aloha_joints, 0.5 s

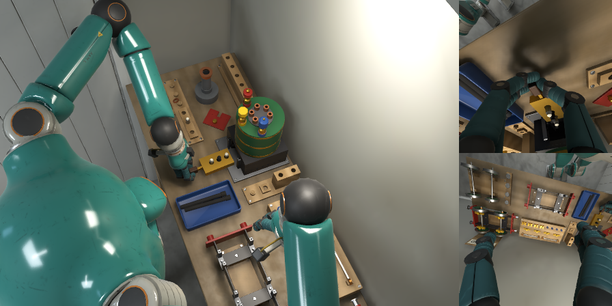R joints 125 98 -73 120 128 -109 -34, 294 -303 405, 1 0 -100, 0 100 0, 126, tips 0 -75 146, 12 74 147, -12 74 147. L joints 102 53 -114 132 -123 54 159, 343 120 25, 19 -8 -98, 67 74 7, 0, tips 0 9 145, 12 -1 144, -12 -15 147. Torso joints 474. Base. Camera 30 -445 1277, 31 38 -87, 80 -61 2
[1.785, 0.920, -1.994, 2.299, -2.148, 0.942, 2.770, 0.00, 0.000, 0.009, 0.145, 0.012, -0.001, 0.144, -0.012, -0.015, 0.147, 2.190, 1.714, -1.282, 2.103, 2.239, -1.899, -0.592, 1.00, 0.000, -0.075, 0.146, 0.012, 0.074, 0.147, -0.012, 0.074, 0.147, 0.474, 0.000, 0.000, 0.000]

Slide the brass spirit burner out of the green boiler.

[1.749, 0.922, -1.973, 2.300, -2.169, 0.964, 2.767, 0.00, 0.000, 0.010, 0.145, 0.012, -0.002, 0.144, -0.012, -0.016, 0.147, 2.192, 1.714, -1.281, 2.103, 2.240, -1.900, -0.591, 1.00, 0.000, -0.075, 0.146, 0.012, 0.074, 0.147, -0.012, 0.074, 0.147, 0.473, 0.000, 0.000, 0.000]
